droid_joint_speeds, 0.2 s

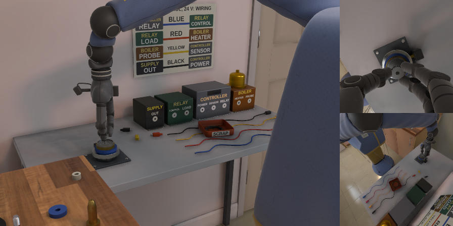R joints 118 -10 -115 85 -62 29 -144, 699 297 857, 0 0 -100, 87 -49 0, 14, tips 0 -19 176, 15 18 178, -15 16 177. Torso joints 516. Camera -313 679 1295, 80 -50 -33, -53 -85 0

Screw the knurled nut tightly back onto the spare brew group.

[0.00, 0.01, 0.00, 0.01, 0.00, 0.00, 0.00, 1.00, 0.000, 0.000, 0.000, 0.000, 0.000, 0.000, 0.000, 0.000, 0.000, 0.000]
